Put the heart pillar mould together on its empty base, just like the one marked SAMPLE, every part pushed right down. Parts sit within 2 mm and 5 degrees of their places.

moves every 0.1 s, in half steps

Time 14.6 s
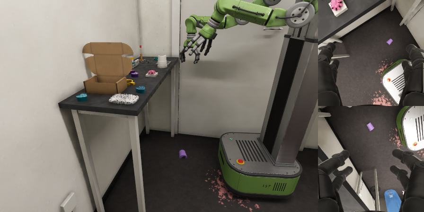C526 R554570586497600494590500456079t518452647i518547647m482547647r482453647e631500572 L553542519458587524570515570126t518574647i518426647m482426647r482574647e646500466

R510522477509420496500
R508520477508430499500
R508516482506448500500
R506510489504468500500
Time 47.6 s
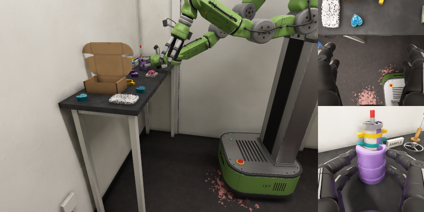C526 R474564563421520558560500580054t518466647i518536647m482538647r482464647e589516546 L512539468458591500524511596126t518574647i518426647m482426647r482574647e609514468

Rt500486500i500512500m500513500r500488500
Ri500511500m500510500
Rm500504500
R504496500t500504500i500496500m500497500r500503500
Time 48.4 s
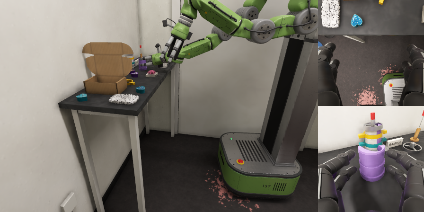C526 R478561560420521557558502581054t518465647i518535647m482538647r482464647e597521548 L512540468458591500524511596126t518574647i518426647m482426647r482574647e609514468

R542446477460500501500t500512500i500488500m500488500r500512500
R537436481433502499500t500512500i500487500m500488500r500513500
R535440484418504494500t500506500i500494500m500488500r500506500
R533448485416504489500t500504500i500495500m500494500r500506500
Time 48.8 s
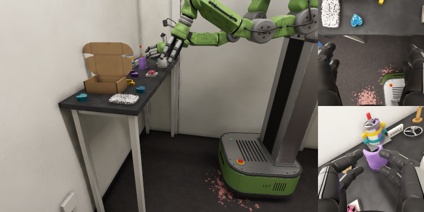C526 R486550555421543544559534573026t518479647i518522647m482524647r482478647e609522552 L512539468458591500524511596126t518574647i518426647m482426647r482574647e609514468

R532458483416508484500i500498499m500498499r500502499
R536466481413512481500t500505499i500492498m500495498r500508498
R542474481415518480500t500501500i500499500m500498500r500501500
R550482480417526481500t500499500
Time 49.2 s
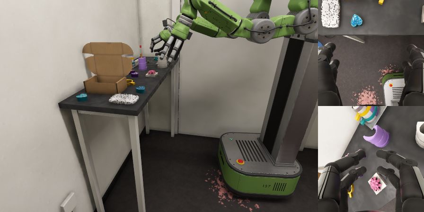C526 R494544550430570514570561537018t518483646i518517646m482519646r482483646e611517557 L512540468458591500524511596126t518574647i518426647m482426647r482574647e609514468

R559490476424540483500
R567498473431552484500r500499500
R574500468438560484500
R575500466441564481500
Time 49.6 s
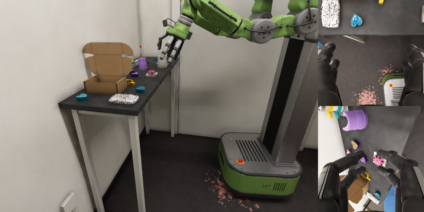C526 R507542544440580498578559480022t518481647i518519647m482519647r482481647e617519559 L512539468458591500524511596126t518574647i518426647m482426647r482574647e609514468

R573500467443562471500
R572502469444556462500
R566502471448548461500
R561502475454540460500
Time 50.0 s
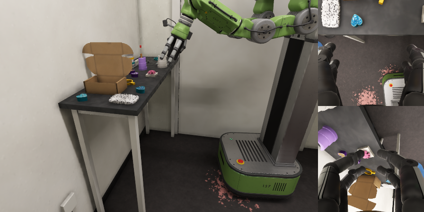C526 R523543537456588485570524432022t518481647i518519647m482519647r482481646e620519560 L512539468458591500524511596126t518574647i518426647m482426647r482574647e609514468

R546500481466528468500
R533500487478518478500
R519500493
R508500499496502495500
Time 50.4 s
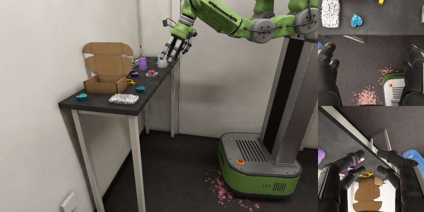C526 R530543533467591476561501421022t518481647i518519647m482519647r482481646e620518561 L512539468458591500524511596126t518574647i518426647m482426647r482574647e609514468

hold
hold
hold
hold
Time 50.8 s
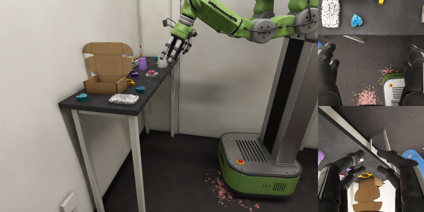C526 R530543533468591475561500421022t518481647i518519647m482519647r482481646e620518561 L512539468458591500524511596126t518574647i518426647m482426647r482574647e609514468

R500500500
hold
hold
hold
B504498498
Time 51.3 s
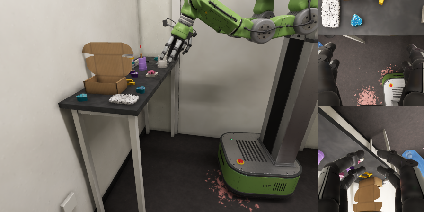C526 R530543533468591475561500421022t518481647i518519647m482519647r482481646e620518561 L512539468458591500524511596126t518574647i518426647m482426647r482574647e609514468

R503500501 B513493492
B525486485
B536479478
B544474474
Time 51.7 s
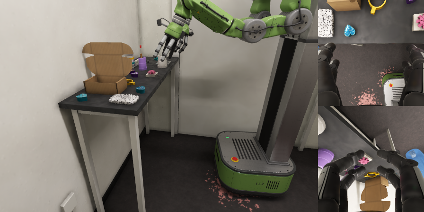C526 R523542544466591476558500418022t518481647i518519647m482519647r482481646e613518569 L503539480457590502528511595126t518574647i518426647m482426647r482574647e599514477

B546472471
B543474473
B536478477
B526485484
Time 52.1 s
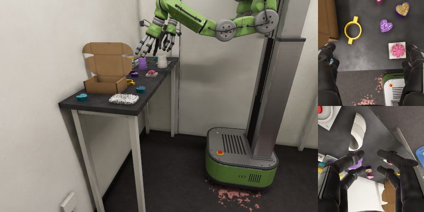C526 R508544570466591478551499414022t518481647i518519647m482519647r482481646e601518586 L482540507458591504535512593126t518574647i518426647m482426647r482574647e580514495

B512493492
hold
hold
hold
